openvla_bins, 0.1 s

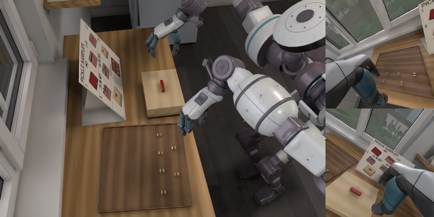R 5 -244 1385, -5 68 73, -99 8 -14, 70, tips 21 13 154, 30 103 155, 5 103 155. L 108 63 1144, 0 66 75, 78 -47 41, 41, tips 22 -16 153, 21 -100 155, 9 -55 93. Base. Camera 1102, 0 -65 -76

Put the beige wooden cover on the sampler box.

done
